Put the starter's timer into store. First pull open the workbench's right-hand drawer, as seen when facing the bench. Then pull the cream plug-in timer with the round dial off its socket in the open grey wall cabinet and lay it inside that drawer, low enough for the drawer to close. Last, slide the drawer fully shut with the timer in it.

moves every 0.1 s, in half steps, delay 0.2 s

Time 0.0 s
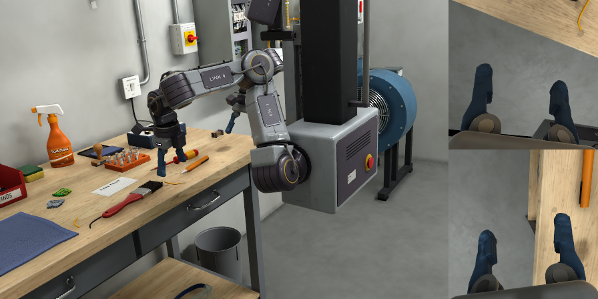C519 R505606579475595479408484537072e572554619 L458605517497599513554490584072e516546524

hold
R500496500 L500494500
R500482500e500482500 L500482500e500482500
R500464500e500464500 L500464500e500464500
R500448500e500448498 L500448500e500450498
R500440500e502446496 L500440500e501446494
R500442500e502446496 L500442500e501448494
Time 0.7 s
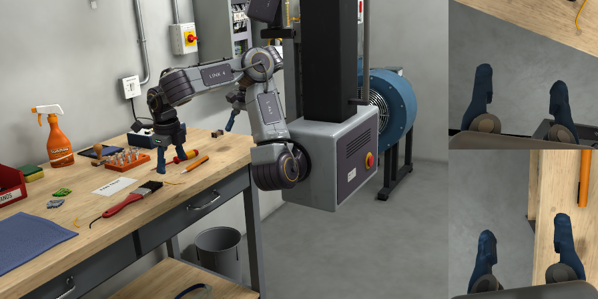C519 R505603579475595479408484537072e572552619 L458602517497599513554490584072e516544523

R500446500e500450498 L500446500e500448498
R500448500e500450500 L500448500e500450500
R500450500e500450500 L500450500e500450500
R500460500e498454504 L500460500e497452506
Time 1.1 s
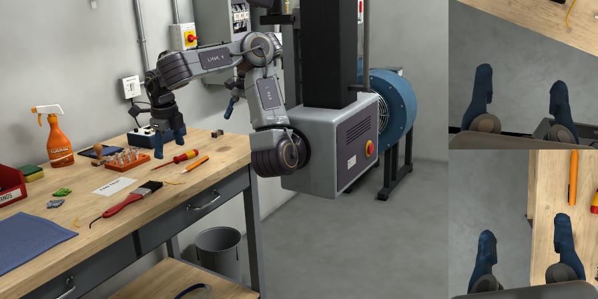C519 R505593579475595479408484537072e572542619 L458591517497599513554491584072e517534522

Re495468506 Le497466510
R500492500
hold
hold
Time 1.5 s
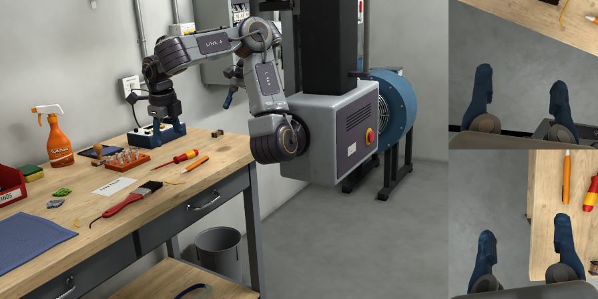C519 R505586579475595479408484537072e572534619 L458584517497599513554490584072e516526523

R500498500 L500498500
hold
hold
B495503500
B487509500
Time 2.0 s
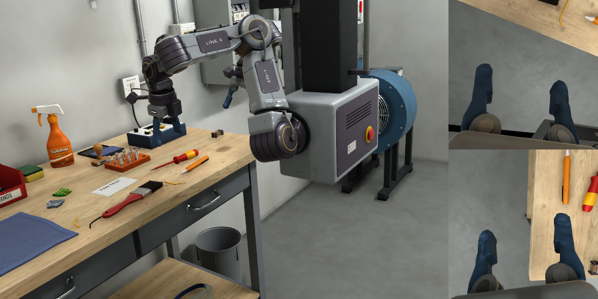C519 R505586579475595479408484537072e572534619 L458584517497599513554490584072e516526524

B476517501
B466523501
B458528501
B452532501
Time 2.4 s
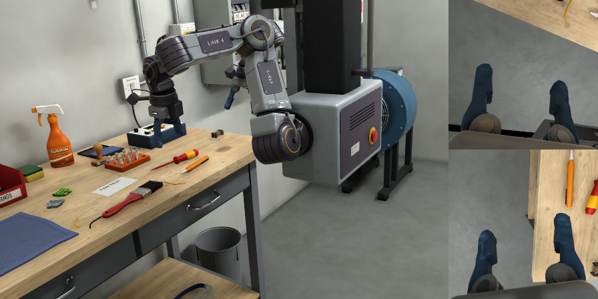C519 R507585574475595479408484537072e573534613 L460584512497599513554490584072e518526518

B448536501
B446537501
B447536501
B450534501
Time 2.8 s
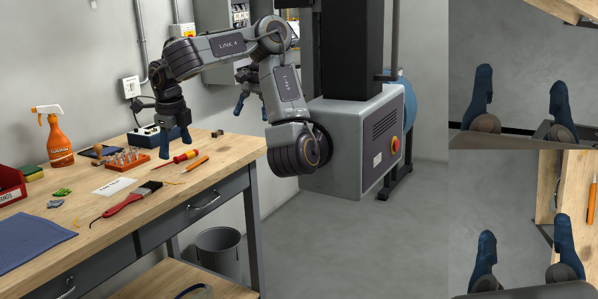C519 R514586550475595479408484537072e580534591 L468584488497599513554490584072e525526495

B454531501
B461527501
B469521500
B479514500
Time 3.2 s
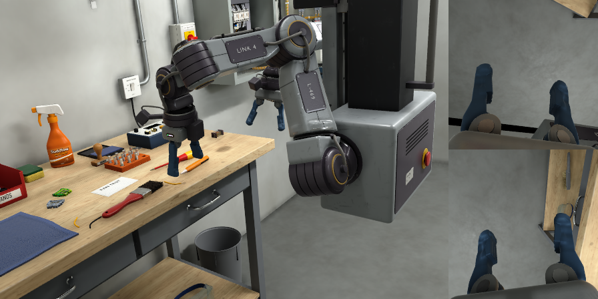C519 R522586525475595479408484536072e588534565 L476584462497599513553490584072e533526469

B489507500
hold
hold
hold
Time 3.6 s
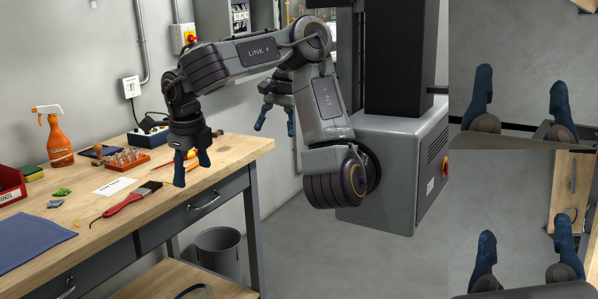C519 R526586513476595479408484536072e592534554 L479584451497599513553490584072e537526458

hold
hold
hold
R495510508502502504500
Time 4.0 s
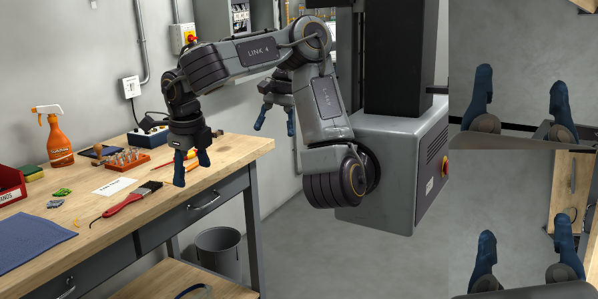C519 R526586514475595479408484536072e592534554 L479584451497599513553490584072e537526458

R488522515505502509496
R477544530510504517500
R467564543513506526494
R458580552517508532500
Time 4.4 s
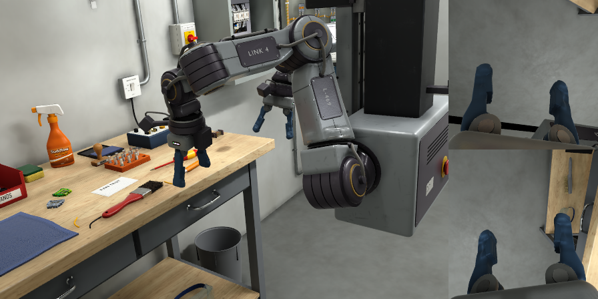C519 R524588515472594481409481537070e592534555 L479584451497599513553490584072e537526458

R453588557518510536497
R451590559518510538500
R453590561520512540497
R453592561520512540500
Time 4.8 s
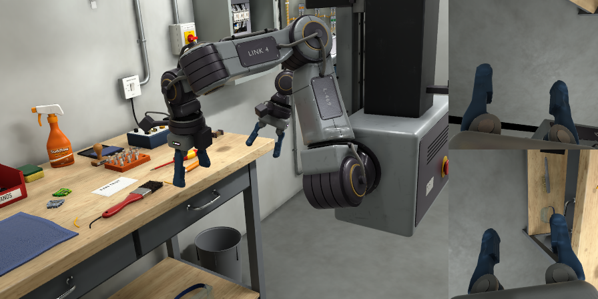C519 R517602524454589492416461538063e590538560 L479584451497599513553490584072e537526458

R453592561520510538497
R453590561520510538500
R453590561520510538497
R453590561520510540500
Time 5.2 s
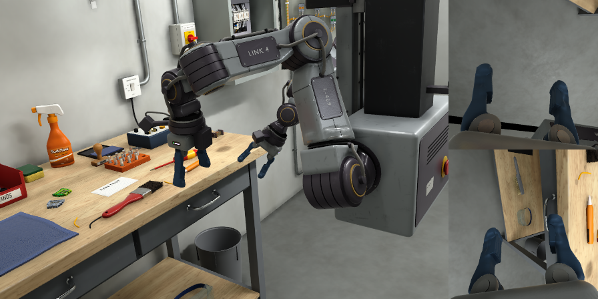C519 R508618535435576504430439537057e584546564 L479584451497599513553491584072e537526458

R455590561520510538497
R457586560520510538500
R462580556518510534500
R473562545515510528500
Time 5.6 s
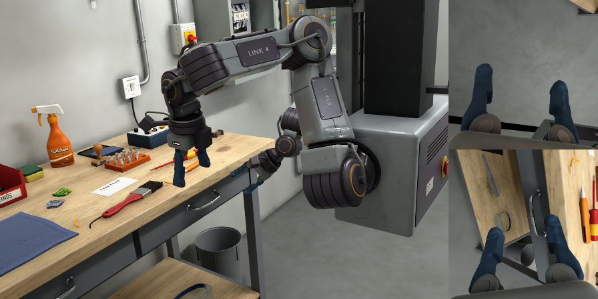C519 R498635546419556517451419532051e576564570 L479584451497599513553491584072e537526458

R482542532510506519500
R490522517
R495510508503500506500
R498502502
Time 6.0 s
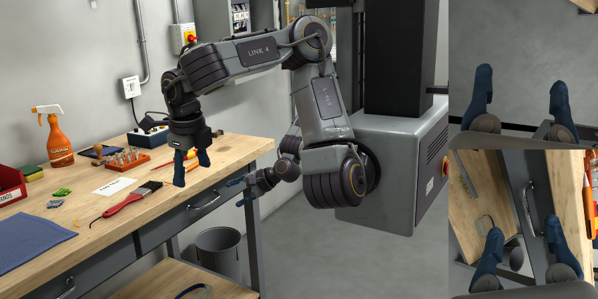C519 R495644553413544524463411528051e572572570 L479584451497599513553491584072e537526458

hold
hold
R491506507500500500497
R480514518500500502494
R462526538502500502500
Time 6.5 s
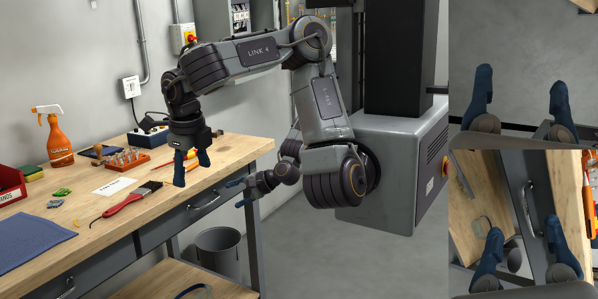C519 R494645553413542525465410527051e571573569 L479584451497599513553490584072e537526458

R446534554504500504493
R435540561505500507500
R433540559503498506492
R437536545
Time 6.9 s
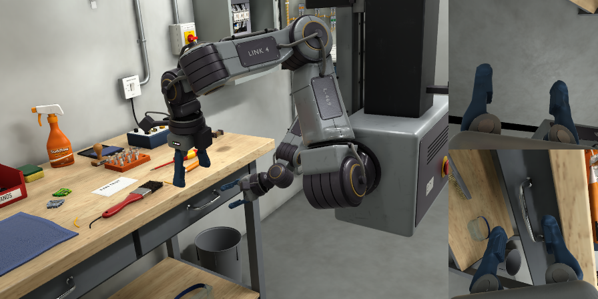C519 R488648558412541525466410527041e569577568 L479584451497599513553491584072e537526458

R444528532502500502494
R458520519
R471512509
R483506504
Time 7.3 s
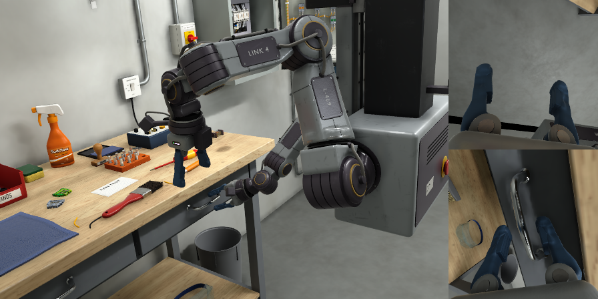C519 R477655567411538525468408525030e564586564 L479584451497599513553491584072e537526458

hold
hold
R500500500500500500470
hold
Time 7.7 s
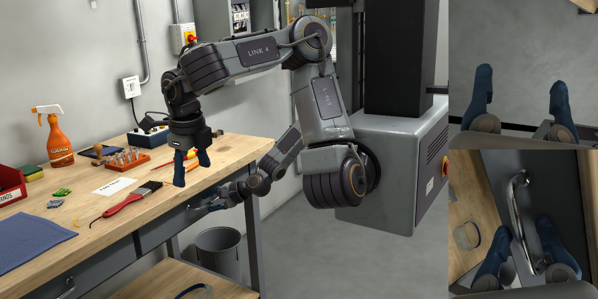C519 R473657568411537526469408525030e563590562 L479584451497599513553491584072e537526458

hold
hold
hold
hold
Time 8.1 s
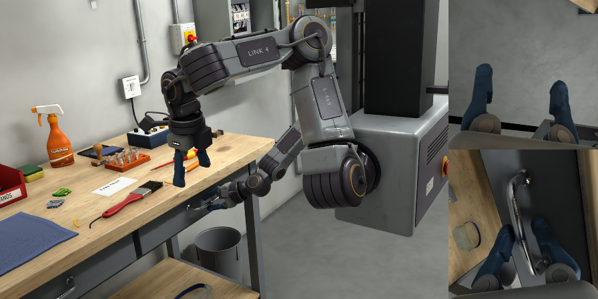C519 R473657568411537526469408525016e563590562 L479584451497599513553490584072e537526458

hold
hold
hold
hold
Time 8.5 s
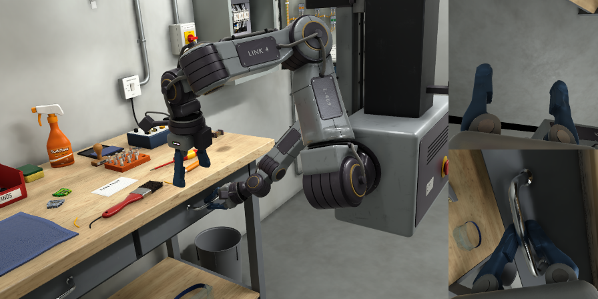C519 R473657568411538526468408524004e563590562 L479584451497599513553490584072e537526458

R508496497
R517496490
R535496476498500500500
R553496460498500498500
